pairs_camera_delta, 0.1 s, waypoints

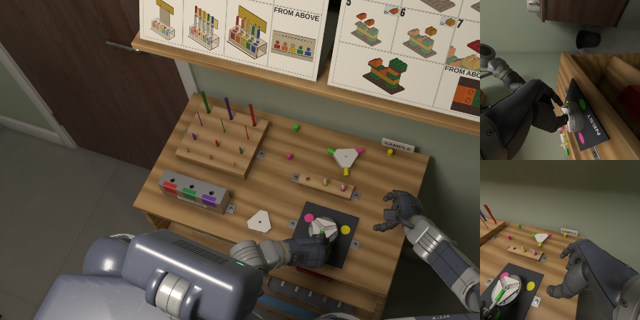R 351 129 1419, -41 25 88, 39 -83 41, 45, tips 15 6 125, 15 88 126, 6 44 74, -10 41 66, -22 39 60. L 196 212 1461, 37 -27 89, -91 -27 30, 9, tips 15 -29 124, 15 -64 126, 7 -43 74, -10 -41 66, -21 -40 59. Base. Camera 1445, -14 -49 -86

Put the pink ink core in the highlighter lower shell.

R: position x=+0 y=+0 z=+0 rotation rx=+0.1 ry=+0.0 rz=+0.3 grip=+1 thumb thumb_x=+0 thumb_y=+0 thumb_z=+0 index index_x=+0 index_y=+0 index_z=+0 middle middle_x=+0 middle_y=+0 middle_z=-1 ring ring_x=+0 ring_y=+0 ring_z=+0 little little_x=+0 little_y=+0 little_z=+0 | L: position x=+7 y=-29 z=-16 rotation rx=-0.2 ry=+0.3 rz=+0.4 grip=+3 thumb thumb_x=+0 thumb_y=+1 thumb_z=+0 index index_x=-1 index_y=-2 index_z=+0 middle middle_x=+0 middle_y=-1 middle_z=+1 ring ring_x=+0 ring_y=+0 ring_z=-1 little little_x=+0 little_y=+1 little_z=+1 | base forward=+0 left=+0 turn_left=+0.0
